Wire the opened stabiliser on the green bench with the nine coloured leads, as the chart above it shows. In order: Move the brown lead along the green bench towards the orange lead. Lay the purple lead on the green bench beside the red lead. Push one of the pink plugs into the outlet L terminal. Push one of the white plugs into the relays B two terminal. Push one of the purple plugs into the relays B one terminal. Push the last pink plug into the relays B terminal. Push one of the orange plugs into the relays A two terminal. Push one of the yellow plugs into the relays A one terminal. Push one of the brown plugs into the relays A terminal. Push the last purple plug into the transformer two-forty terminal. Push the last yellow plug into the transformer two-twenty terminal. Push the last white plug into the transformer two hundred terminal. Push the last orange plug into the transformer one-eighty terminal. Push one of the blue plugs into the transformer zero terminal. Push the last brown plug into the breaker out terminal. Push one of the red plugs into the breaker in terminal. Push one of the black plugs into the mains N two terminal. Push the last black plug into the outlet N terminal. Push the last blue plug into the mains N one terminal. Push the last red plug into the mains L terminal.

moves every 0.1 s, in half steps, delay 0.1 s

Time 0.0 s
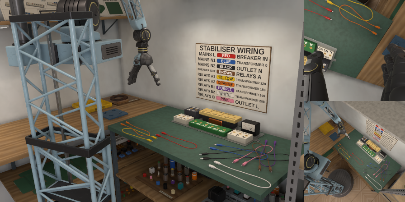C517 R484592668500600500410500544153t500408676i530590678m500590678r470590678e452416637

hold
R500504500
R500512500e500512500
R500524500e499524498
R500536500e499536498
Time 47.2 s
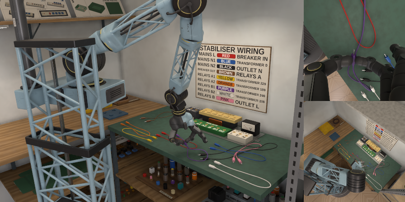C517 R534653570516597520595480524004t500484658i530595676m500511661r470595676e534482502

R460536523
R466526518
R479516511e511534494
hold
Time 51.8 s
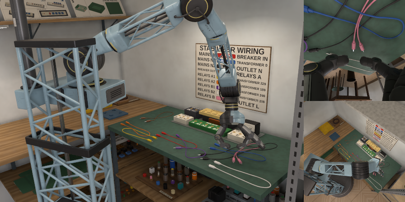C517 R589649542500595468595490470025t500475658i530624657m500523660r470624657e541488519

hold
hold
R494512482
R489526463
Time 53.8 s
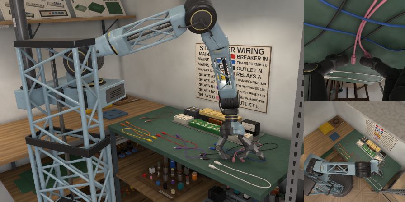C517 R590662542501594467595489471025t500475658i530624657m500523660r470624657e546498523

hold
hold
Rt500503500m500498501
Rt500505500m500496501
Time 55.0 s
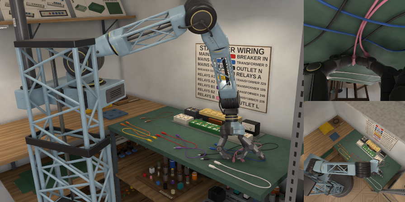C517 R590662542501594467595489471006t500483658i530624657m500512660r470624657e546498523

Rt500503498i500498502m500495497r500499501
R498500501i500497503r500497502
R498498501i500497503m500495497r500496503
R500492500t500504498i500495505m500494497r500496504
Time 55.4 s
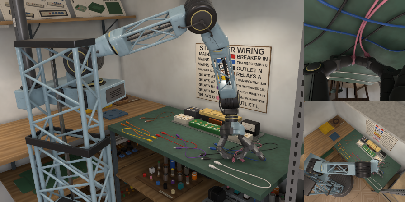C517 R590662542501594467595489471005t500483658i530622659m500511660r470622659e546498523

R500482500i500492506m500493497r500492506
R500466500t500505498i500492506m500493496
R500454500i500494505m500492496r500492506
R500448500t500506497i500492505m500491495r500492505
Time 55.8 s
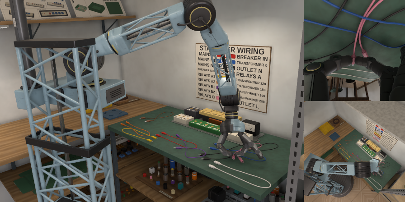C517 R590657542501594467595489471004t500483658i530614665m500511660r470614665e545495522

R499454498t500507497m500490495r500492505
R499472498t500507496i500498501m500489494r500492505
Ri500504497m500488493r500492505
R501500502t500508496i500506496m500487493r500492504
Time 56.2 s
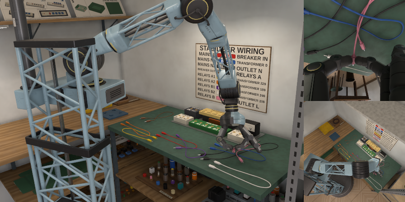C517 R590649542501594467595489471004t500484658i530604673m500511660r470605671e542488521

Ri500504497r500494503
Ri500503498r500495502
Rr500496502
R498492501
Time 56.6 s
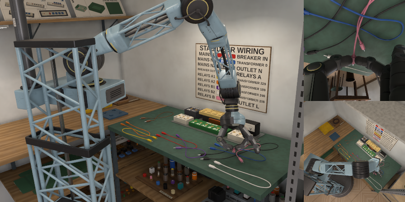C517 R590649542501594467595489471004t500484658i530604673m500511661r470598675e542488521

R495458509
R491420517
R485390524t500509495i500503498m500486492r500499500
R484378528500504500500t500510494m500484490
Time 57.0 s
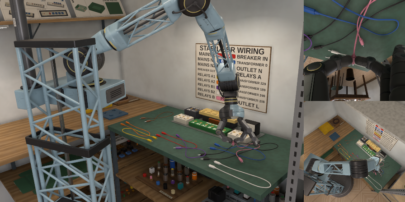C517 R588635545502594467595488471004t500484658i530605672m500511661r470595676e537477521

R483368533501508502500t500512493m500481488
R481366537501514502500t500513492m500480487r500501500
R480368540500520503500t500514492i500504497m500479486r500502499
R480370543500528503500t500514491m500478485r500503499
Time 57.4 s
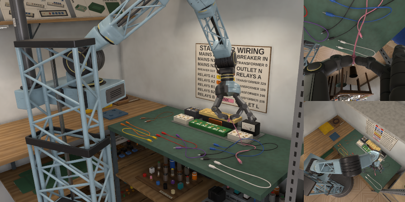C517 R585611552500595468593488465004t500484659i530605672m500511661r470595676e527463521

R479372549501538502500i500505497m500477485
R477374553504546499500t500515491m500477484r500502499
R475380557510550493500t500515490m500476483
R477388558515550483500
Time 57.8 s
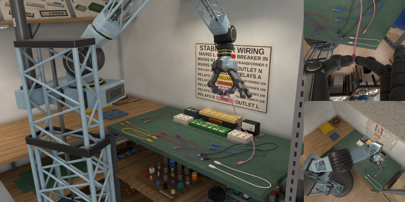C517 R580585562493595471579488440004t500484659i530607671m500511661r470598675e516449524

R477406555516546472500t500516489i500501499m500475482r500499500
R476424554514540462500
R477444553506536455500t500517489m500474481r500498501
R482456552499534453500
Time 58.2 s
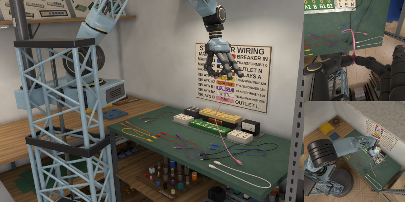C517 R575567574508598481553480418004t500484659i530605672m500511661r470597675e498434528

R485470549496530455500
R490478543494524459500
R493490540494522462500
R494498542494524462500
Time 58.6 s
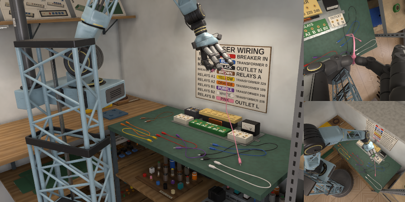C517 R573561584535590473523464410004t500484659i530604673m500511661r470596676e481424544

R496508544496524462500
R500514543501522462500
R502524536506518462500
R507532532512514463500
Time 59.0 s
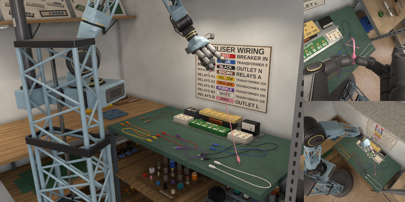C517 R573562592551580467501461408004t500484659i530604673m500511661r470596676e482425553

R508540530515510463500
R509546525516504465500
R511550521518498464500
R515556519518494464500
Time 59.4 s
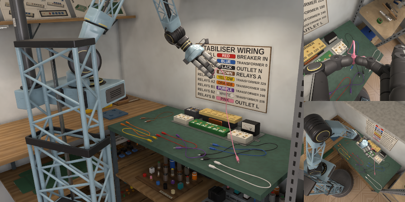C517 R575570598568568472487473404004t500484659i530604673m500511661r470596676e487429562

R519562518519494465500
R523570517516494465500e579568553
R525578516515496463500e575582581
R527582515512496466500e565592604
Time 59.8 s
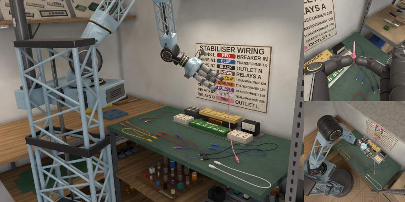C517 R579583602583552482486489402003t500484659i530604673m500511661r470596676e500439570

R527584512508498471500e550598618
R530584507505498476500e537604623
R536590505501498482500e541610602
R541598504499500486500
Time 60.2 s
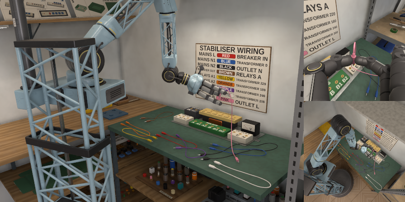C517 R586600604592537487487498401003t500484659i530604673m500511661r470596676e510458593

R544606499499502488500
R550614497
R552618495
R550612492
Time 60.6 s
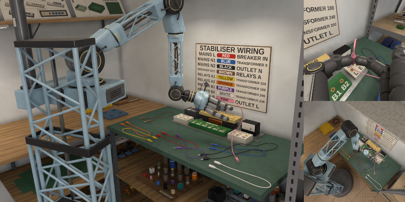C517 R595622605594531486486499401003t500484659i530604673m500511661r470596676e521482604

R545600490
R537582489
R527562492
R514534495
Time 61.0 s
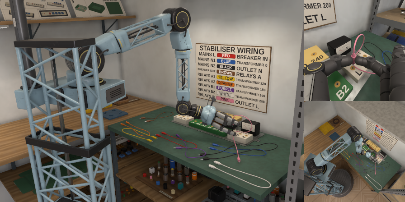C517 R604641604594531486486499401003t500484659i530604673m500511661r470596676e529503606

hold
R500500497t500515489i500503498m500476484r500498501
Rt500512492m500481489r500497501
Rt500509494i500502499m500487492r500496502
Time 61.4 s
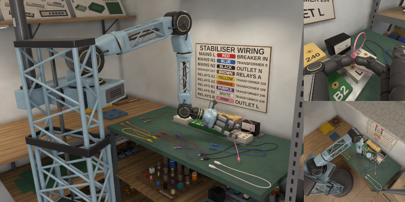C517 R605644604594531486486499401003t500484659i530604673m500511661r470594676e531507606

Ri500503498r500498501
R490494513r500501500
R474486532502500499500
R458476557502500496500
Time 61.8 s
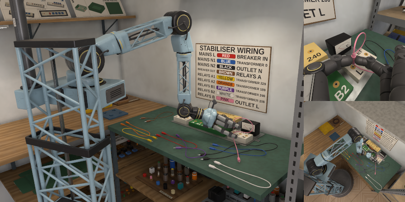C517 R604643605594531486486499401004t500484659i530606672m500511661r470593677e531507606

R446470574501500494500i500499500
R443468577501500494500m500486492
R446470571502500496500t500511493i500498501m500483490
R479488529t500513492i500495502m500481488
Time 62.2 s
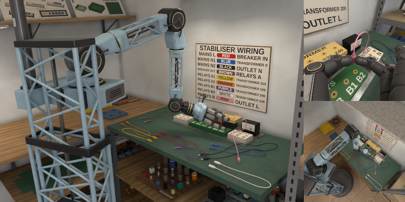C517 R593637620595528487487500401004t500484659i530605672m500511661r470594677e524503614

R524512472t500514491i500495503m500479486
R558530428t500513492i500495502m500481488
R567536413t500511493i500495502m500483490
R554530426t500510494m500486492r500499500
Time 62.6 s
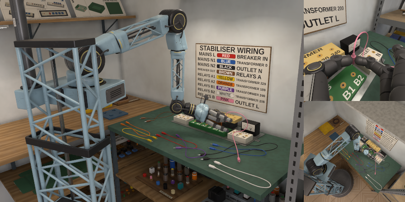C517 R599640613595528487486501401004t500484659i530599675m500511661r470594677e525505613

R540520447t500511493i500496502m500483490
R522512470t500513492m500481488r500501500
R509506485t500509494i500496501m500486492r500499500
Ri500498500m500487492r500499500
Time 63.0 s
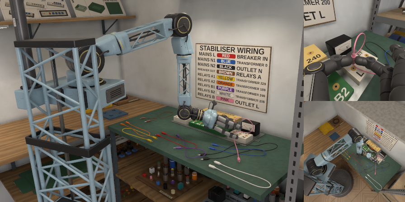C517 R606644604595528487486501401004t500484659i530595676m500511661r470594677e531509607

Rr500499500
Ri500502500r500502500
R498504501
R497508500499500498500
R497514500
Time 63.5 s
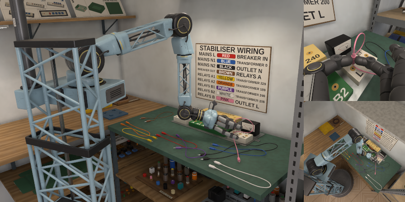C517 R606644604595528487486501401004t500484659i530595676m500511661r470594677e531510606

R498516501
R498512501
R500504500
hold
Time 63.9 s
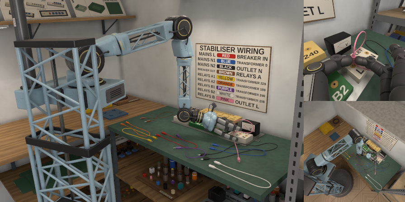C517 R606647604595527487486500401004t500484659i530595677m500511661r470594677e532513607

hold
hold
R504498495
R508498491
R513500485
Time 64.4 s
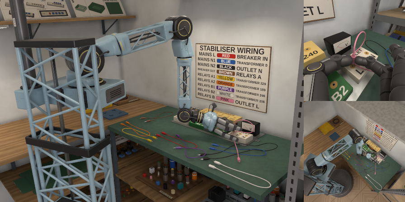C517 R606647603595527487487500401004t500484659i530595677m500511661r470594677e532513607

R517500482t500509495m500486492r500500499
hold
R499496498
R487492513
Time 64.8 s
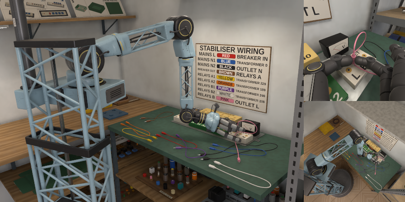C517 R608647601595527487487500401004t500484659i530595677m500510661r470594676e533513605

R481488522
R485490517
hold
hold
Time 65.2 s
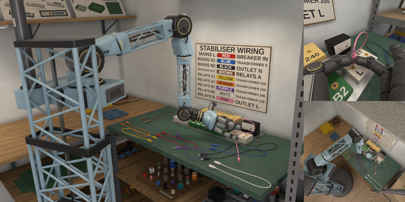C517 R606645604595527487486500401004t500484659i530595677m500510661r470594676e531511607

hold
R498502501499500498500
R498504501500500497500
R498506501500500497500
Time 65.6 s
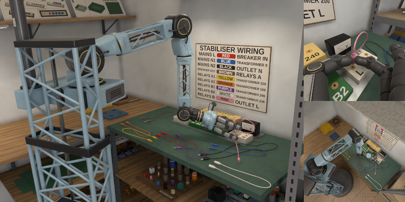C517 R605645604596527487486500401004t500484659i530595677m500510661r470594676e531511607

R500508500
R500512500
R500514500
R500516500
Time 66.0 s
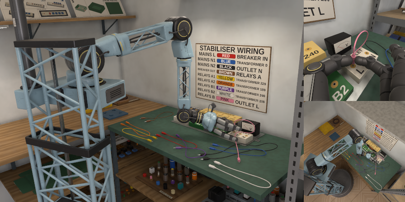C517 R605647604596526487486501401004t500484659i530595677m500510661r470594676e532514608

R500516500t500510494m500485491
Rt500512493m500483489
Rt500513492m500480488
Rt500515491m500478486
